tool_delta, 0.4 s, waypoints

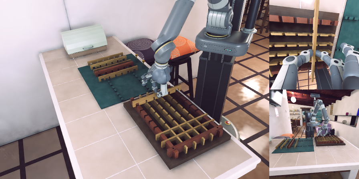R 78 668 904, -7 99 15, -43 -17 88, 2, tips 0 -14 175, 30 94 176, 0 11 177, -30 95 176. Base. Camera 794, -4 58 81, 100 6 0

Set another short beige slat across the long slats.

R481348485502500499498t500518492i500500500m500473486r500500500 B500500500
